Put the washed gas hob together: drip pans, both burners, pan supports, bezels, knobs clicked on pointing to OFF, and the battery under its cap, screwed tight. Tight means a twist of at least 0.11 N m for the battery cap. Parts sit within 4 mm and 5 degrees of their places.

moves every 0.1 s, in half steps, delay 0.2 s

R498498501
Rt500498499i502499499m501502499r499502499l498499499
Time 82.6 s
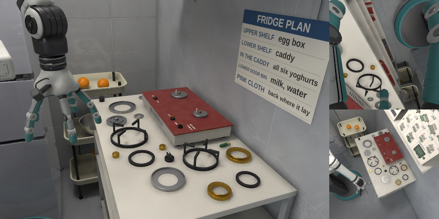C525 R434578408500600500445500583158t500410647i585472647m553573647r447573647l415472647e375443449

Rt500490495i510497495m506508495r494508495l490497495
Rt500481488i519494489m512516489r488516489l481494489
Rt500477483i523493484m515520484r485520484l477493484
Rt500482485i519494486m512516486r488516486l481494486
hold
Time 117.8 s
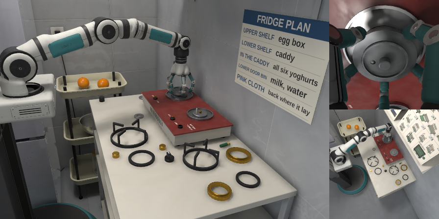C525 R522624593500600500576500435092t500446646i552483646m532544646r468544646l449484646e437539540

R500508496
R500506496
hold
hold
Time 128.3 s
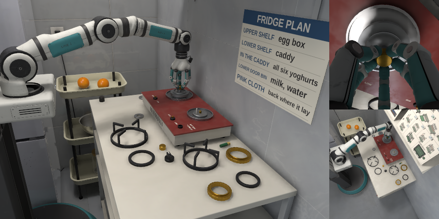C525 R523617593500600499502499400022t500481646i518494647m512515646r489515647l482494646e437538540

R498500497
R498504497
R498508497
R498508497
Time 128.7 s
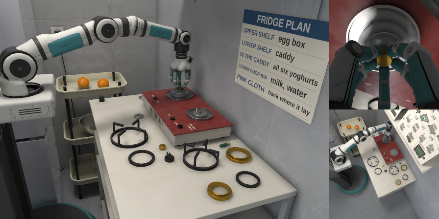C525 R523618593500600499503499400022t500481646i518494647m512515646r489515647l482494646e437538540

R498508497
R498508497
R498508497
R499508498
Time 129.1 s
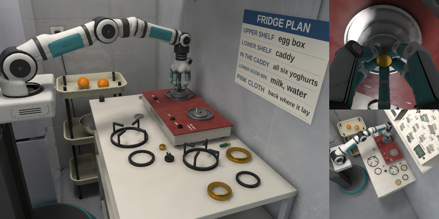C525 R522620593500600499503499400022t500481646i518494647m512515646r489515647l482494646e437539540

R499506498
R498502497t500511495i484504491r509486491l514504493
hold
hold
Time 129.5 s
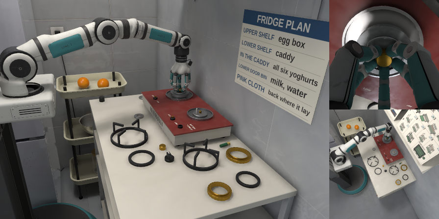C525 R523622593500600499503499400022t500481646i518494646m512515646r489515647l482494646e437539540

R498498497t500506497i491502496m496493496r505492496l508503496
Rt500501500i499500500m500499500r501499500l501501500
Rt500499500i501500500m500501500r500501500l499500500
Rm500501500
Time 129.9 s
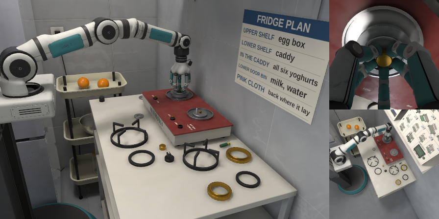C525 R523622593500600499503499400023t500480647i518494647m512515646r488515647l482493647e437539540

Rt500499499i500500499m500501499r500501499
R498496497t500502499i498500499m499499499r501499499l501500499
R498488497t500498499i501499499m501501499r499501499l498499499
R499478498t500494499i506498499m504505500r496505499l494498499
R497474502t500489499i511497499m507509500r493509499l490497499
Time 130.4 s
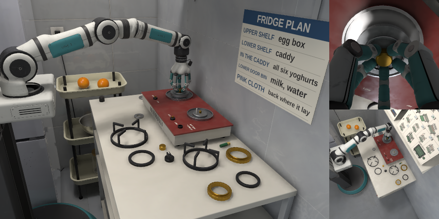C525 R522622593500600499503499400026t500479647i520493647m512517646r488517647l480493647e437539540

R491478508502496499500t500489500i512496500m507510501r493510500l489497500
R478484521500488500500t500489501i511497501m507510501r493510501l489497501
R466488536500480500500t500490501i511497501m507510501r494509501l489497501
R456492547500476500500t500489501i511497501m507510501r493509501l489496501
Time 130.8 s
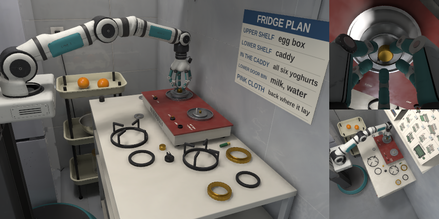C525 R521617595500600500505500400047t500468646i530490646m519525646r482525646l471490646e436537541

R451494554500472500500t500489500i511496500m507510500r493510500l488496500
R451494557500472500500t500489500i511496500m507510500r493510500l488496500
R450496555500472500500t500489500i511496500m507510500r493510500l488496500
R450498555502472499500t500489500i512496500m507510500r493510500l488496500
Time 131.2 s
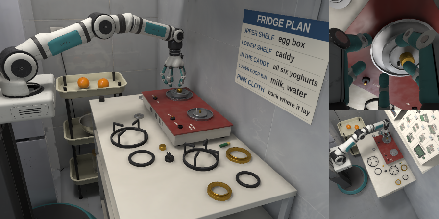C525 R512616607500600499525499403074t500455647i542486647m527536647r474536647l458486647e431535547

R451498554503472501500t500488500i512496500m507510500r493510500l488496500
R451500554501472502500t500488500i512496500m507510500r493510500l489496500
R451506557500472500500t500488500i512496500m507510500r493510500l489497500
R451514557500470500500t500489500i511496500m507510500r493510500l489497500
